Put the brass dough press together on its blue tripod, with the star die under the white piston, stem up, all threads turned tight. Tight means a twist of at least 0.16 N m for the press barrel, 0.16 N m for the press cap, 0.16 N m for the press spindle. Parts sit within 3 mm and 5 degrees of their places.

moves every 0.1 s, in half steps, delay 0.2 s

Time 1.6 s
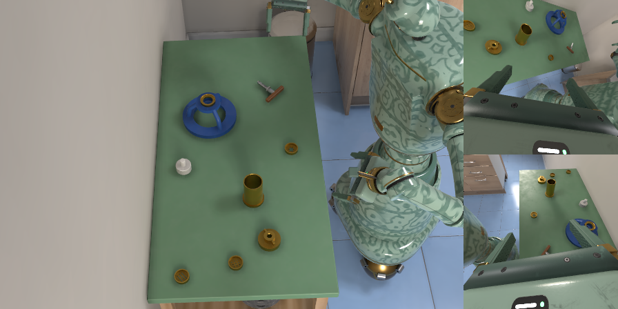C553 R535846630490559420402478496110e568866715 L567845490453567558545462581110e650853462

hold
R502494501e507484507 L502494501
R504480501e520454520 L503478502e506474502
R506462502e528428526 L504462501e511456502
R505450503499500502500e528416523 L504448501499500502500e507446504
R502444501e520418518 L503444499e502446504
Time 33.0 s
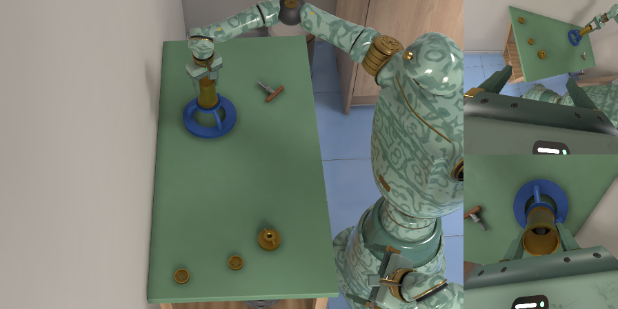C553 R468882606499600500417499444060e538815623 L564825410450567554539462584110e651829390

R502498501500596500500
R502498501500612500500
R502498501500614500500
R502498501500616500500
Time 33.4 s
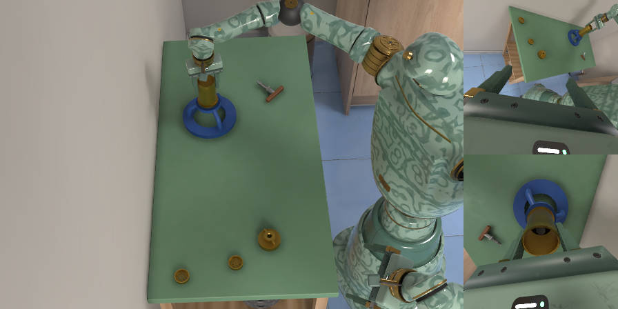C553 R468882606499600500400499497060e539816623 L564825410450567554539462584110e651829390

R502498501500616500500
R502498501500614500500
R502498501498614499500e500498500
R503498499498614499500
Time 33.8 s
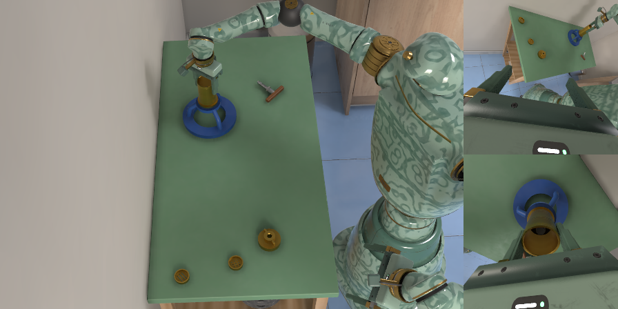C553 R468882606500600500426500567060e539817623 L564825410450567554539462584110e651829390

R503498499500616500500
R503498499500616500500
R503498499500616500500
R503498499500614500500
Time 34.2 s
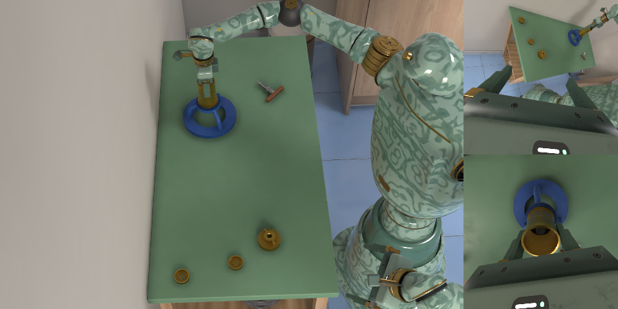C553 R468882606500600500503500600060e539817623 L563825410450567554539462584110e651829390

R503498499500614500500
R503498499500614500500
R503498499500614500500
R501498498500616500500
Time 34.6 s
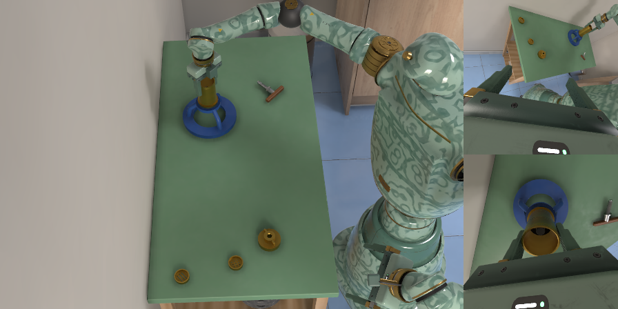C553 R469882606500600500584500554060e539819624 L563825410450567554539462584110e651829390

R501498498500616500500e501496498
R501498498500614500500 Le497504501
R500498500500614500500
R500498500500614500500
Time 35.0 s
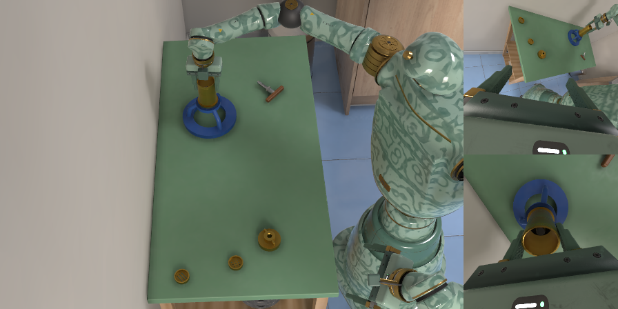C553 R469882606500600500598500480060e539819624 L564825410449567554539462584110e651828390

R500498500500614500500
R500498500500616500500
R500498500500608500500
R500498500500568500500
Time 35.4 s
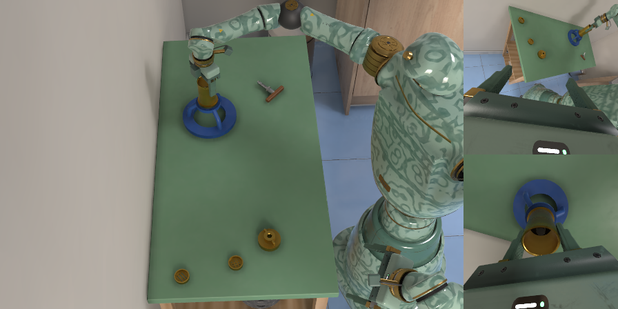C553 R469882606500600500539500408060e539821624 L564825410450567554539462584110e650829390

R500500500500524500514
hold
hold
hold
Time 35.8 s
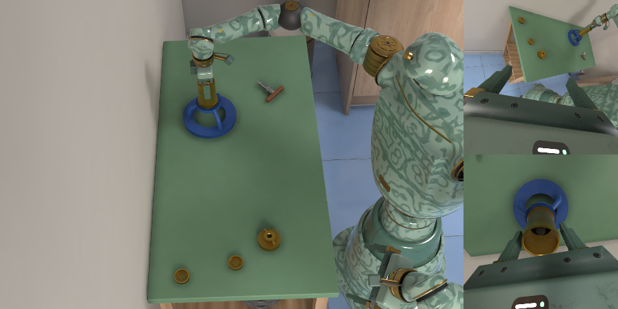C553 R468882606500600500509500400074e539821624 L564825410449567554539462584110e650829390

R502498501500490500500
R502498501500450500500
R503500499500408500500
R503500499500388500500e498490499
R502500501500382500500
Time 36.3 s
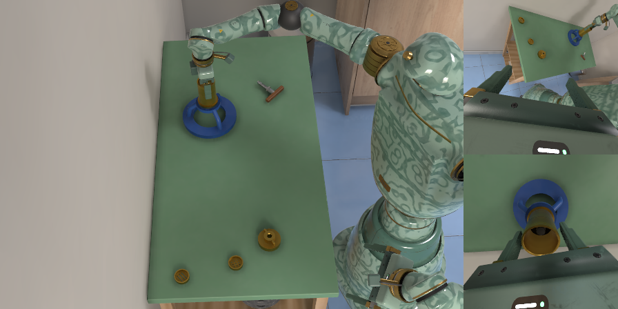C553 R468882606500600500525500403074e539821624 L564825410450567554539462584110e650829390

R500498500500382500500
R500498500500382500500
R500498500500382500500
R502500501500382500500
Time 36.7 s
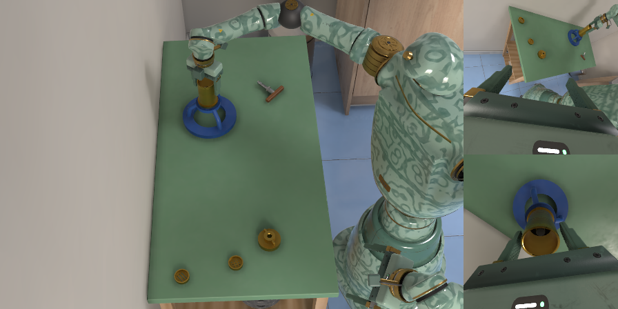C553 R469882606500600500594500467074e539819624 L564825410450567554539462584110e650829390

R502500501500384500500
R500498500499384502500
R500498500499382502500
R502500501500382500500
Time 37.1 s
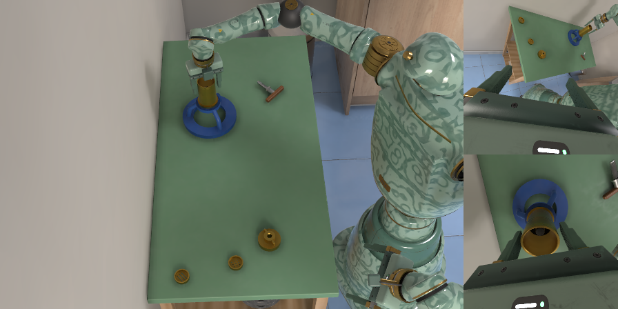C553 R469882606500600500585500552074e539819624 L564825410450567554539462584110e650829390

R502500501500382500500
R500498500500382500500e499492497
R500498500500384500500
R500498500500384500500
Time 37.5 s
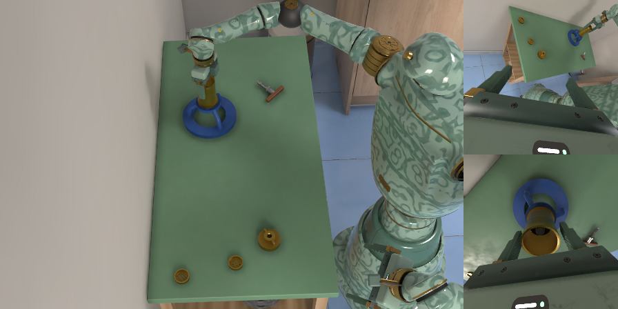C553 R469882606500600499524501597074e539818624 L564825410450567554539462584110e650829390

R502500501499384502500
R502500501499382502500
R502500501500382500500
R500498500500382500500
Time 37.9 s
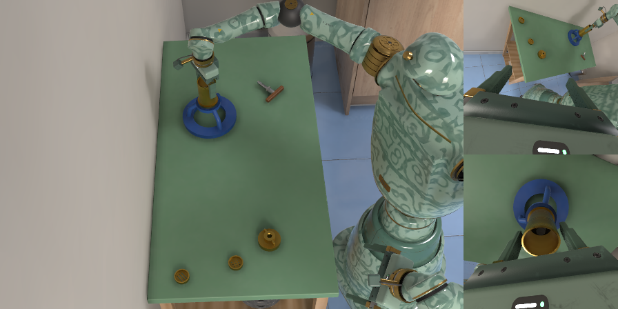C553 R469882606500600500441500580074e539817623 L564825410450567554539462584110e650829390

R500498500500384500500
R502500501500384500500e501488498
R502500501500384500500
R500498500500382500500
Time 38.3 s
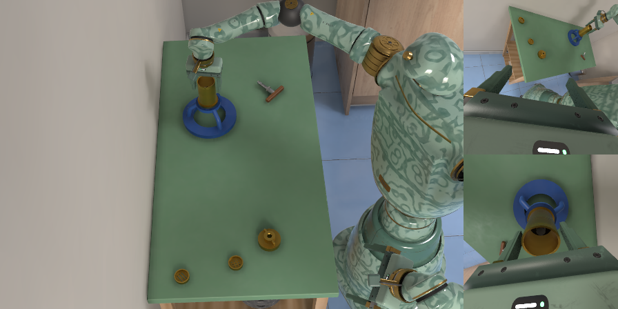C553 R469882606500600500400500504074e539817623 L564825410450567554539462584110e650829390

R500498500500382500500
R501500498500390500500
R503500499500432500500
R502498501500476500475
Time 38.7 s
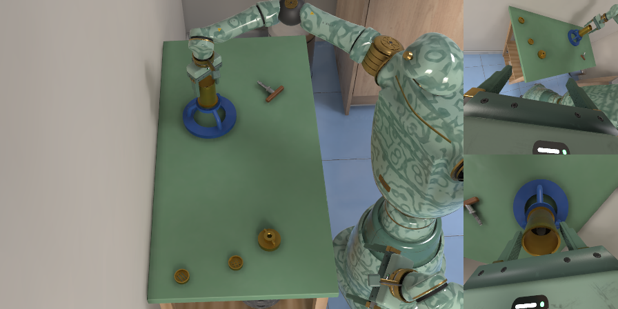C553 R468882606499600500433499426074e538815623 L564825410450567554539462584110e650829390

hold
R500500500
hold
hold
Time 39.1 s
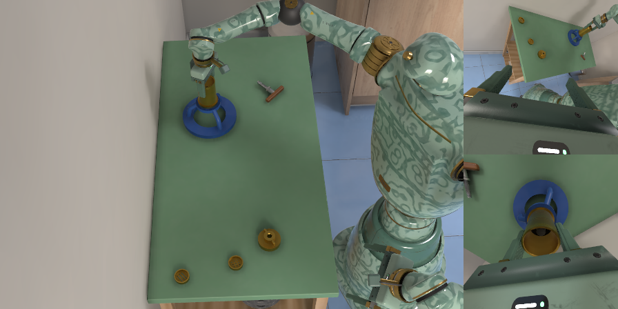C553 R469882606500600500459500409059e539815623 L564825410450567554539462584110e650829390

hold
R500500500500550500500
R500500500500598500500
R500500500500616500500
R499500502500618500500
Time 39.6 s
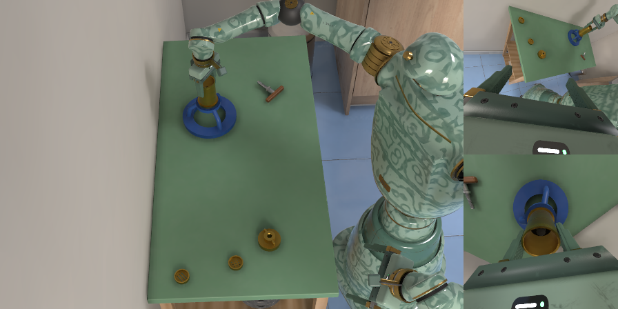C553 R469882606499600500429499429060e538816623 L564825410450567554539462584110e650829390

R499500502500616500500
R501500503500616500500
R501500503500618500500
R501500503500618500500
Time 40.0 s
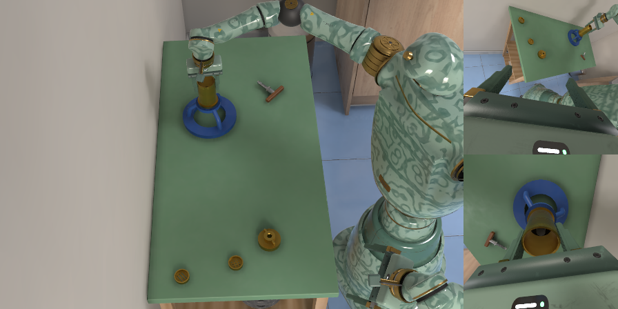C553 R468882606499600500400499499060e538816623 L564825410449567554539462584110e650829390

R501500503500618500500e497498498
R501500503500616500500
R502500501500616500500
R502500501500618500500
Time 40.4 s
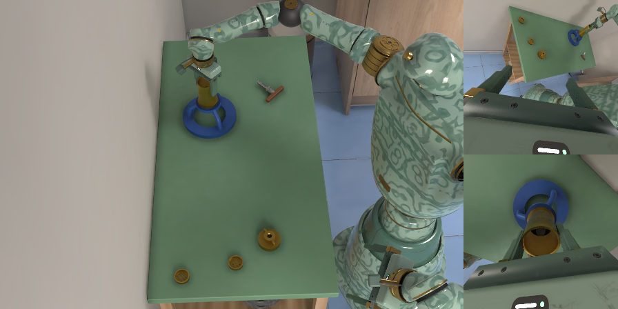C553 R468882606499600500436500577060e538817623 L564825410449567554539462584110e650829390

R502500501498618499500
R502500501498616499500
R502500501498618499500
R502500501498618499500
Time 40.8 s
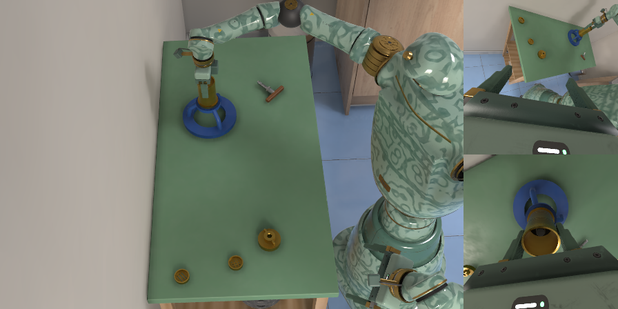C553 R468882606499600500519500598060e538818623 L564825410450567554539462584110e650829390

R502500501500616500500
R502500501500616500500
R503500499500618500500e503498502
R503500499500618500500
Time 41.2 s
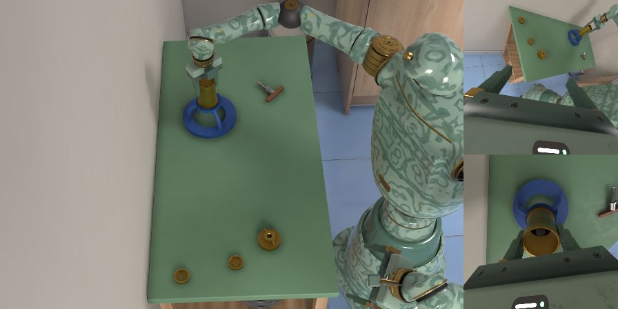C553 R468883606500600500588500548060e539819623 L564825410450567554539462584110e650829390

R503500499500616500500
R501500498500616500500
R500500500500618500500
R500498500500618500500
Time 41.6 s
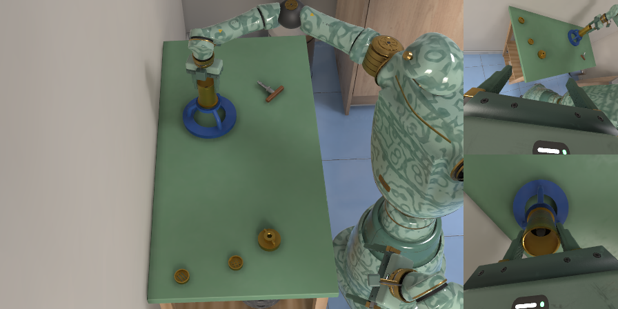C553 R469883606500600500592500462060e539820624 L564825410450567554539462584110e650829390

R500498500500616500500
R500498500500608500500
R500498500500568500500
R500498500500524500514
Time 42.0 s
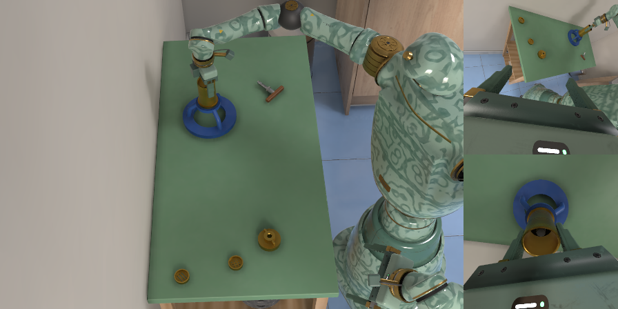C553 R469883606500600500521500402060e539821624 L564825410450567554539462584110e650829390

hold
R500498500500500500500
hold
R500500500500492500500
R500500500500456500500
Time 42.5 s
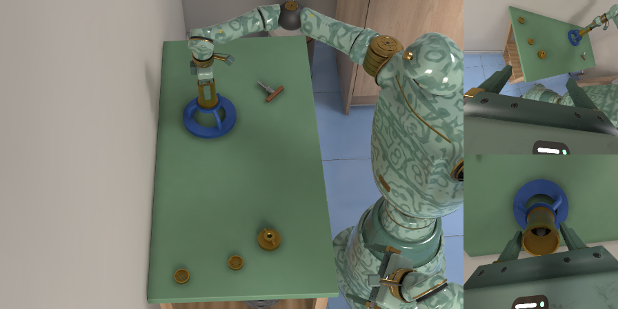C553 R469883606500600500510500400074e539822624 L564825410450567554539462584110e650829390

R500500500500418500500e503490499
R500500500500400500500
R502498501500396500500
R502498501500396500500
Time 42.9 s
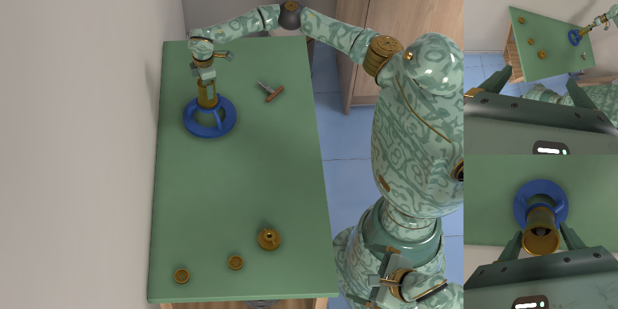C553 R468883606500600500549500413074e539820624 L564825410450567554539462584110e650829390

R500498500499396502500
R500500500499396502500
R502500501500396500500
R502500501500398500500
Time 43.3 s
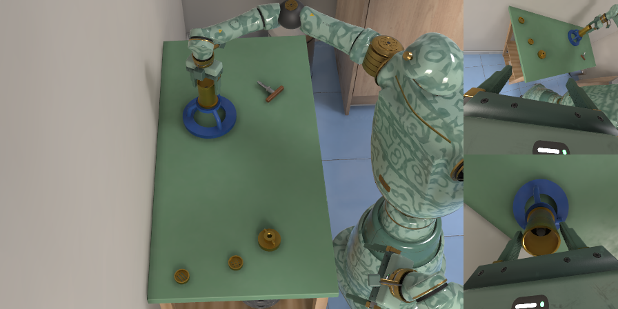C553 R468883606499600499596500473074e539820624 L564825410450567554539462584110e650829390

R500500500500404500500
R500498500502440501500
R500498500500478500475
hold
